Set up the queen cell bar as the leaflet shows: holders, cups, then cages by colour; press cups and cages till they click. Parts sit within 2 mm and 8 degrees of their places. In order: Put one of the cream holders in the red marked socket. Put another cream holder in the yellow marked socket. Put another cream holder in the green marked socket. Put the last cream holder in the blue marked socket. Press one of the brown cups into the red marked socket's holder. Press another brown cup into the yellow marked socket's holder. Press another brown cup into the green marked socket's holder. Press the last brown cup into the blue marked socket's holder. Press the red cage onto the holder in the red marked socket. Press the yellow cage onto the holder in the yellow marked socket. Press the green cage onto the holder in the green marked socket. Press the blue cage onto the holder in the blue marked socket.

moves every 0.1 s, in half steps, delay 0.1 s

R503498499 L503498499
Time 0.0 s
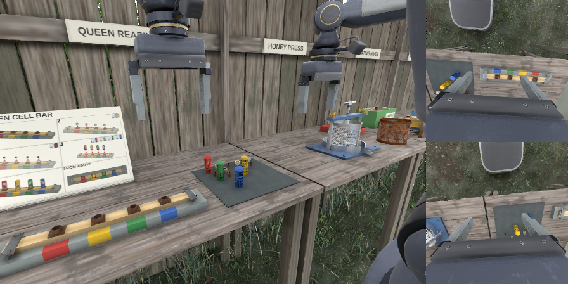C516 R571518394500600500411500454110e644451367 L479511343500600500411500454110e517446275

B504498500
B515493501
B530487501
B541482501
B549479502
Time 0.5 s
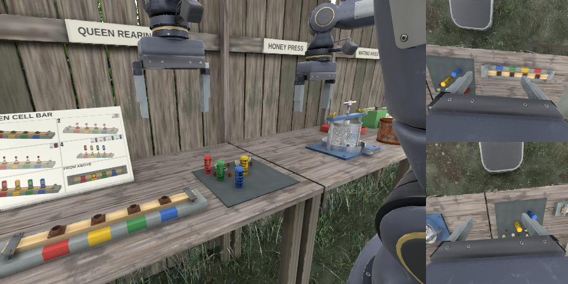C516 R570518403500600500411500454110e643451374 L478511352500600500411500454110e517446282

R501502503 B550478502
B547480502
B537484501
B526488501
B512494500
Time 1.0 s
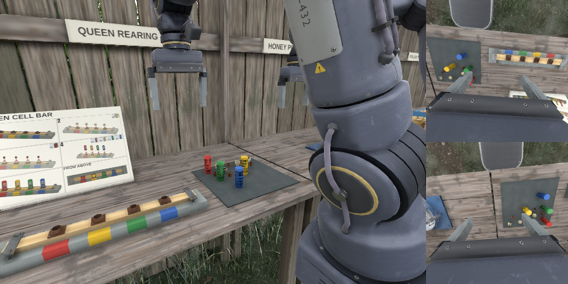C516 R567518430500600500412500453110e641451401 L476511378500600500411500454110e515446308

hold
hold
hold
hold
hold
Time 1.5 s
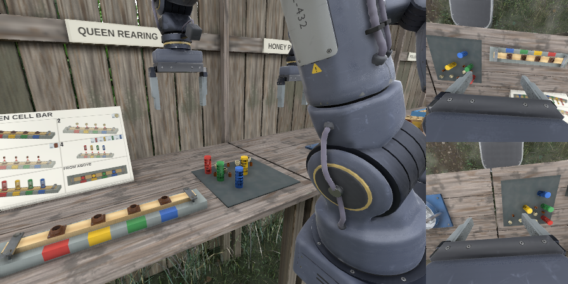C516 R567518431500600500412500453110e641451404 L476511379500600500411500454110e515446312

hold
hold
R521498494 L509510511500500500460
R543500491 L518526527500500500460
R570500485 L531544546500500500460
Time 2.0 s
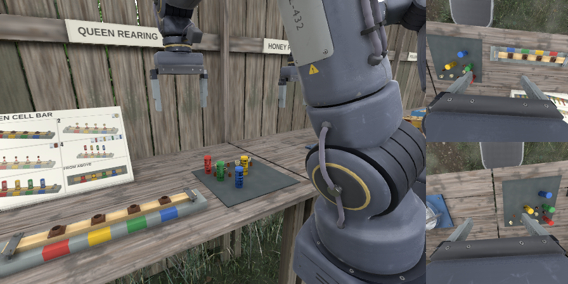C516 R571518430500600500412500453110e644450402 L478514383500600500411500454110e514446314

R590498481 L540556559500498500500
R606498480 L543564567
R608498478 L545568569502496501460
R611498475 L547570574502496501460
R609500477 L546566572502496501500
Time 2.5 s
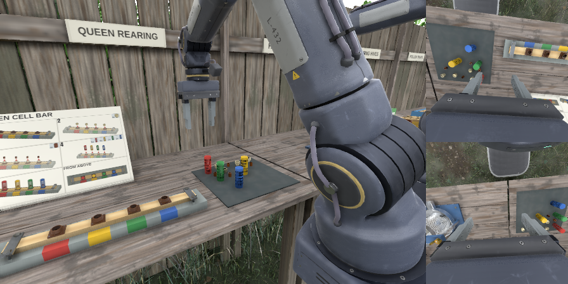C516 R596518426499600500412500453110e658446384 L488529399500600499413500451059e511449326

R611500477 L546570572500496500500
R606498478 L544570571500496500500
R591498479 L544568571502496501500
R573498484 L543570569502496501500
R551500487 L540578564502496501500
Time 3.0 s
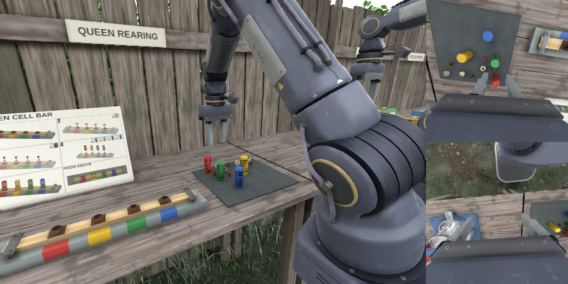C516 R623518420499600500412499453110e665444357 L500549419500600499414500448040e509456346

R528500492 L531580552
R514498496 L522576537
R509498497 L514568521500498500500
L506544506
L502528501
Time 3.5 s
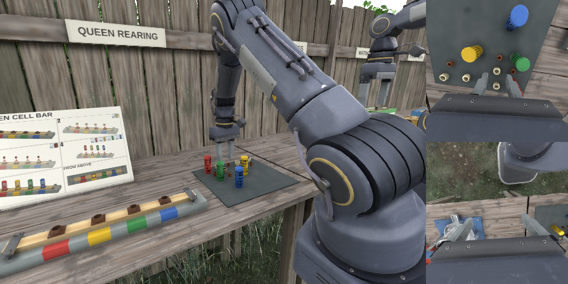C516 R629518419500600500412500453110e665445351 L507569430500600499416499446040e510467364

L499514497503500499500
L499506497
hold
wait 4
R501498496 L501496496
hold
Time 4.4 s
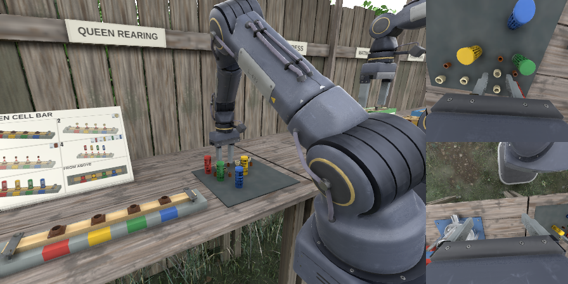C516 R629518419500600500412500453110e665445351 L507572430500600500416500446040e509469366

hold
hold
L498516499
L497532501
L497532501
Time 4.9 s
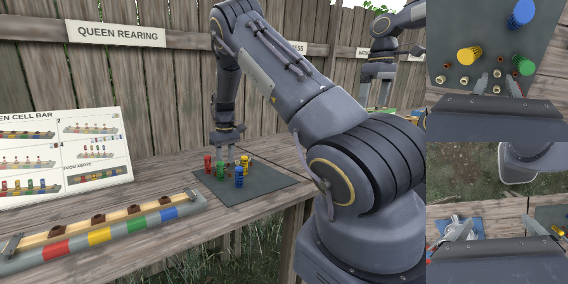C516 R629518419500600500412500453110e666445351 L507573430500600500416500446040e509469366

L498524499
L499514497
L501506498
L501502498
hold
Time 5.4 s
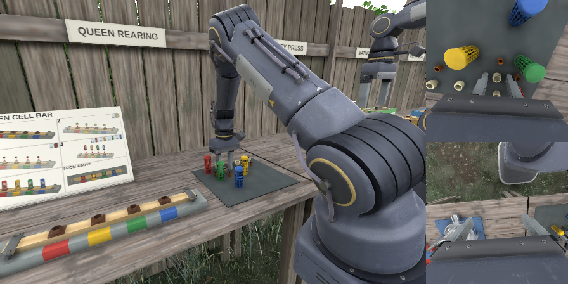C516 R629518419500600500412500453110e666445351 L506579430500600500416500446040e509472368

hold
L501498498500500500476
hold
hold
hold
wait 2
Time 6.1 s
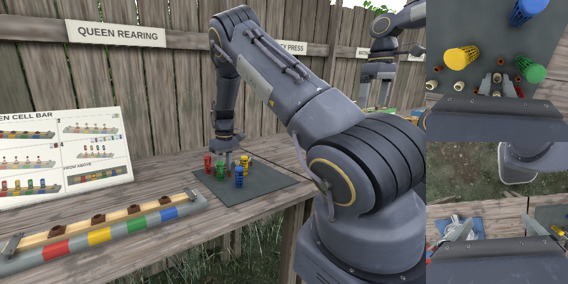C516 R629518419500600500412500453110e666445351 L506579430500600500416500446020e509472369

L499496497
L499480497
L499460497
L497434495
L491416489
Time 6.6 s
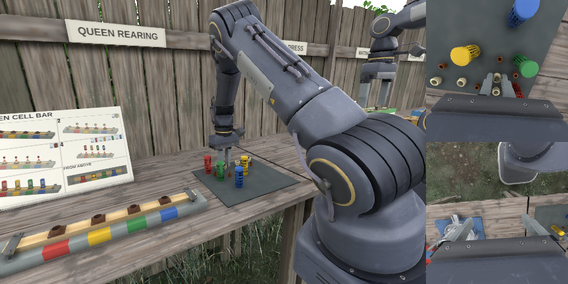C516 R629518419500600500412500453110e666445351 L506573430500600500416500446020e509470367

L471418472
L448432452500502500500
R499498497 L430458437
L424480431
L422494428498502499500
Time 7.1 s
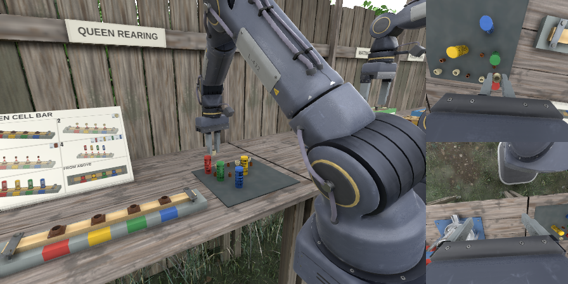C516 R629518419500600500412500453110e666445351 L493556419500600500415501447019e507461353

L422496428
L419498427499502502500
L419498427
L422498428500502500500
L422496428500504500500
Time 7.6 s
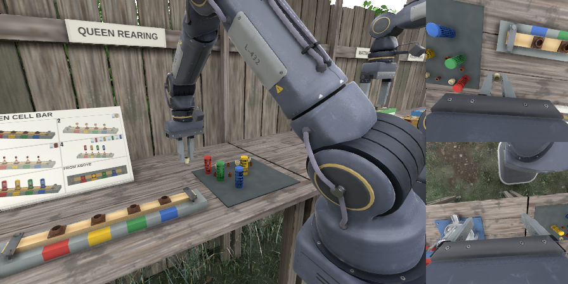C516 R629518419500600500412500453110e666445351 L472556400500600500414500449019e501458339

L419496427
L424496431499502502500e478506463
L424496431499502502500
L421496428500502500500
L422498428500502500500
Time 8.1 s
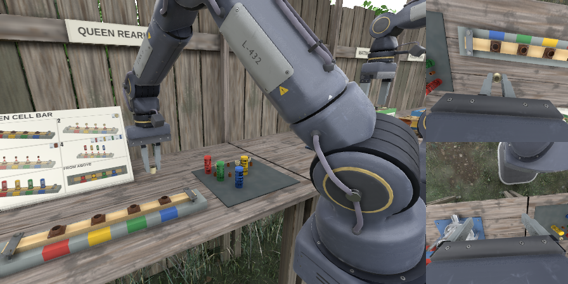C516 R629518419500600500412500453110e666445351 L450555381500600500413500451019e495459329

L422498428500502500500
L421496426500502500500
L422496428499502502500
L422498428499502502500
L421498428
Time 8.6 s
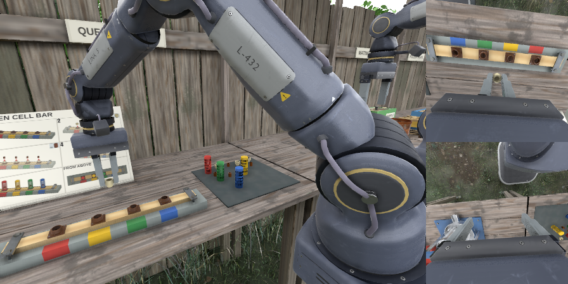C516 R628518419500600500412500453110e665445351 L428555362500600500412500453019e489463323

L422506428500502500500
L428516432
L445532448
L464540467
L483538482
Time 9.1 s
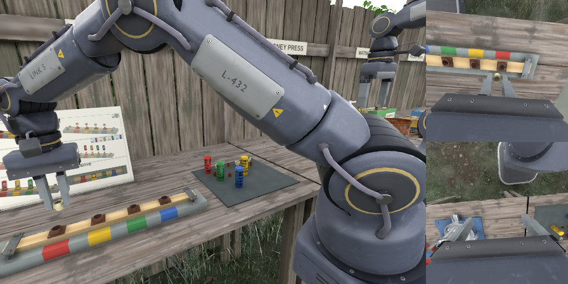C516 R628518419500600500412500453110e665445351 L410560345501600500411501454019e479474320

L494528492
L501516498
L503510499
L503504499
L503502499
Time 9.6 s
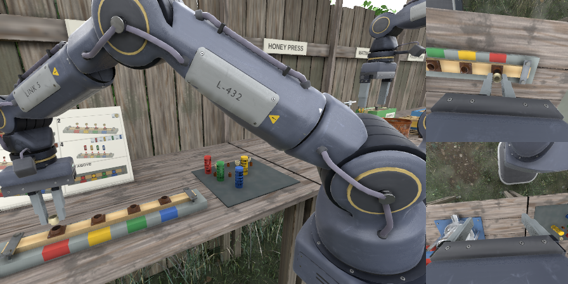C516 R628518419500600500412500453110e665445351 L408566344500600500411500454019e476478320

hold
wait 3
L504496499
hold
L504496501
hold
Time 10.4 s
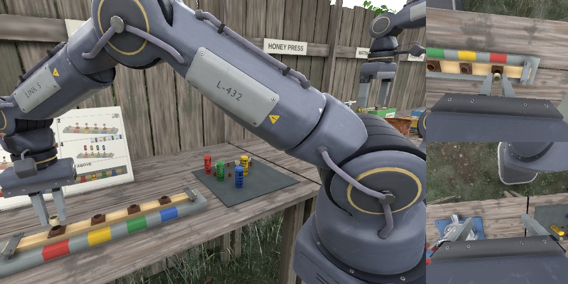C516 R628518419500600500412500453110e665445351 L408567344500600500411500454019e476478320

hold
hold
L504500495
L504504493
L504502493
L503500497
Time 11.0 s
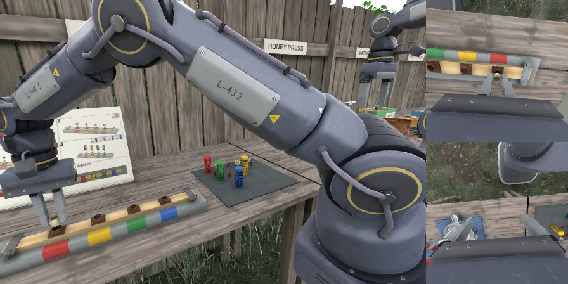C516 R628518419500600500412500453110e665445351 L408567343500600500411500454019e477478320

L503500499
L503502499
L503504499
L503506499
L503508499
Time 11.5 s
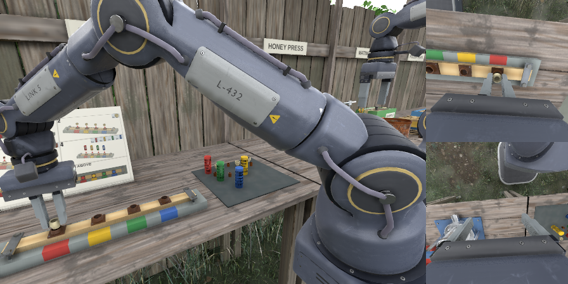C516 R628518419500600500412500453110e665445351 L408568343500600500411500454019e476478320

L503508499
L502508501
L502506501
hold
L502504501
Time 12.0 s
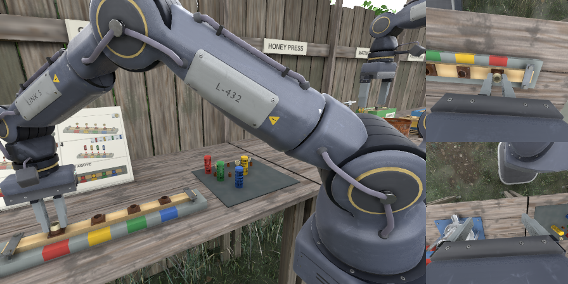C516 R629518419500600500412500453110e665445351 L408570343500600500411500454019e476479320

hold
hold
L503498499
hold
hold
hold
L502498501500500500510
L502498501500500500509
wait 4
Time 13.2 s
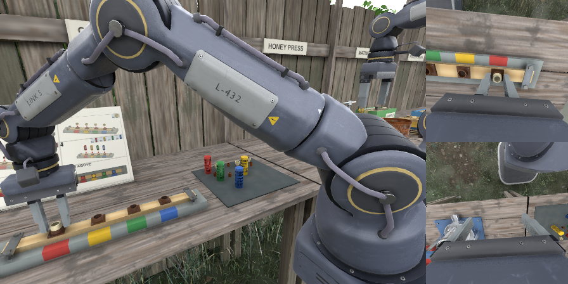C516 R628518419500600500412500453110e665445351 L408570343500600500411500454028e476479320

L503492499500500500512
L504478499
L510458508
L527440526502502501500
L545440544502504501500
L562458562500504500500
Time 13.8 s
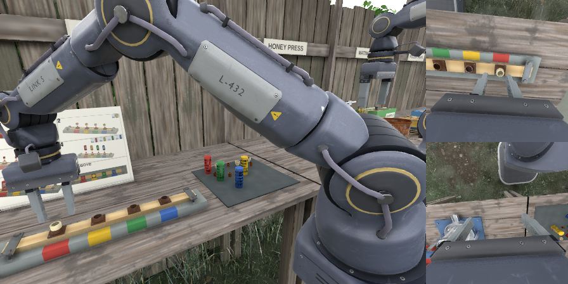C516 R628518419500600500412500453110e665445351 L411563346500600500411500454040e479475320

L573474574498506499500
L576486577500508500500
L577490580500508500500
L577492580500510500500
L575492579500512500500
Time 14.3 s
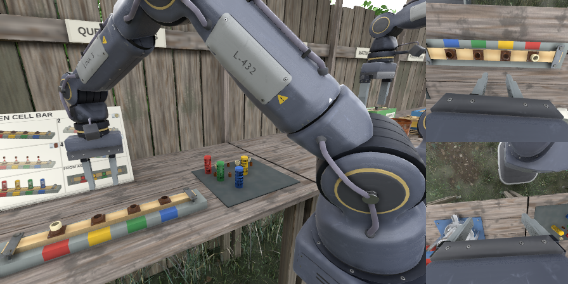C516 R628518419500600500412500453110e666445351 L429556365500600500409500460040e488465325

L577494580500512500500
L577494580500512500500
L578492578500512500500
L576492577503512499500
L575494579503514499500
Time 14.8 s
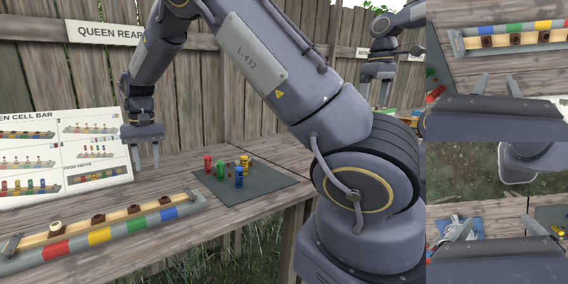C516 R628518419500600500412500453110e666445351 L450555387500600499405499470040e494461333

L575494579500514500500
L574494577500514500500
L574494577500512500500
L576492577500512500500
L577492580500512500500
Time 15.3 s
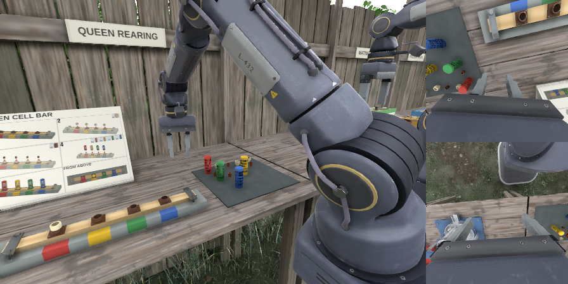C516 R629518419500600500412500453110e666445351 L470553409500600500402500482040e498462343

L575494579500512500500
L572496576503510499500
L576502577503508499500
L571518572500508500500
L557546558500506500500
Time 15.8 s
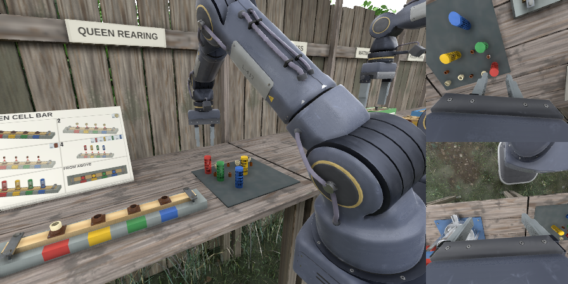C516 R629518419500600500412500453110e666445351 L490552431500600500400500492040e504466359

L541568543500504500500e505544550
L519570519
L507560504
L501540498
L499522497
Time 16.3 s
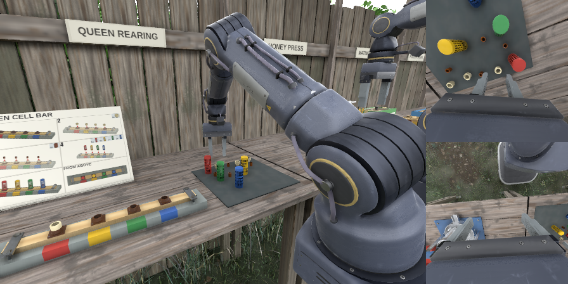C516 R629518419500600500412500453110e666445351 L500568440500600499400500495040e506476370

L499510497
L501504498
L501500498
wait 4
L499498497
L497500497
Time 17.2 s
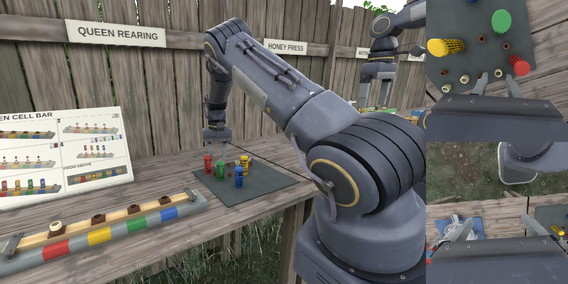C516 R629518419500600500412500453110e666445351 L500572440500600499400500495040e506477371

hold
hold
hold
L499512497
L497528497
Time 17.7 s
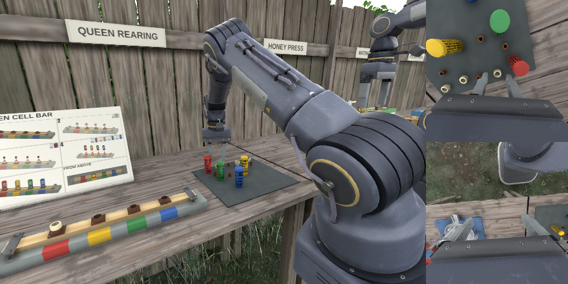C516 R629518419500600500412500453110e666445351 L499572440500600500400500495040e506477371

L497530497
L499520497
L501510498
L501506498
hold
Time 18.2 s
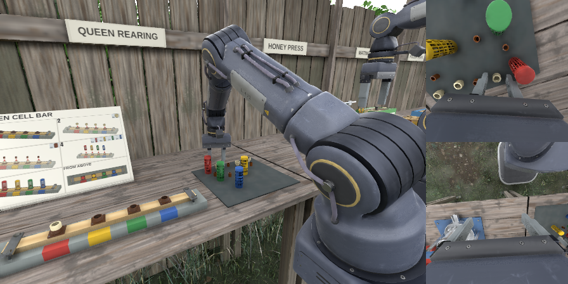C516 R629518419500600500412500453110e666445351 L499578440500600499400500496040e505480373

hold
L501498498500500500476
hold
hold
hold
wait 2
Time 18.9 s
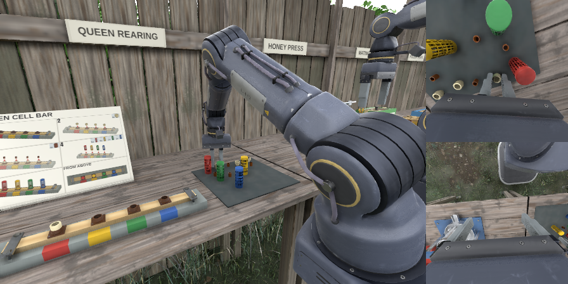C516 R629518419500600500412500453110e666445351 L499578440500600499400500495019e505480373

L500496500
L501480498
L501460498
L501432498
L497412495500498500500
L489404484500496500500
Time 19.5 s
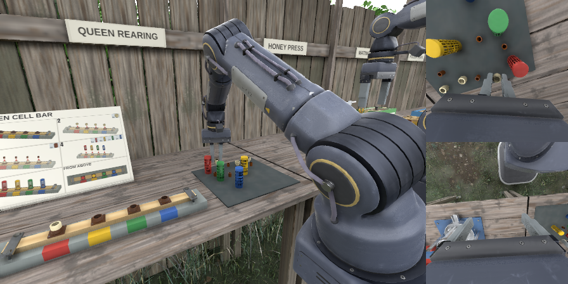C516 R629518419500600500412500453110e666445351 L498570440500600499400500495019e506477371

L475412469500494500500
L457436446500492500500
L442464426500490500500
L434484418500488500500
L432498417500488500500
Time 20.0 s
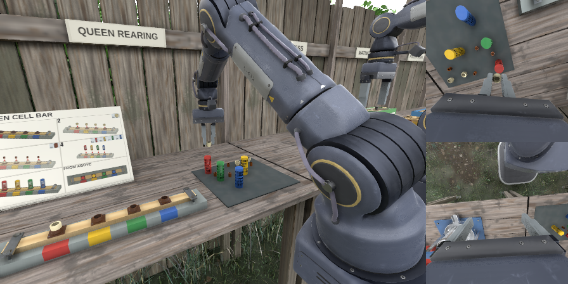C516 R629518419500600500412500453110e666445351 L489551429500600500401500489019e504465357

L431504414500488500500
L432502417500488500500
L434502418500486500500
L433502415500486500500
L434502418500486500500
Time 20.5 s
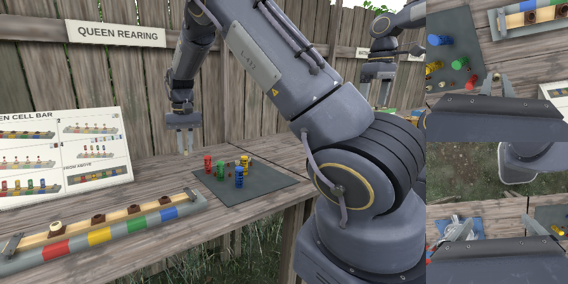C516 R629518419500600500412500453110e666445351 L471551407500600500403500477019e499460341

L433502415498486499500
L431502414498486499500
L432502417500486500500
L433502415499486502500
L433500415499488502500
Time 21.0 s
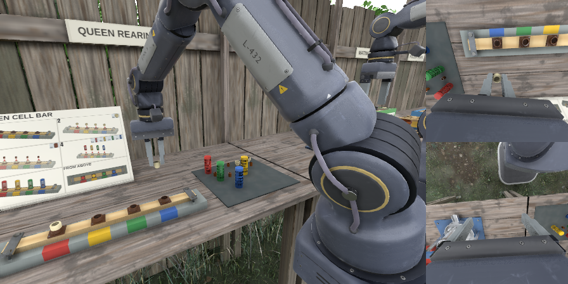C516 R629518419500600500412500453110e666445351 L452553384501600500406501465019e496459330

L432502417500490500500
L432504417500492500500
L434512418499492502500
L441522424499494502500
L456534441500496500500
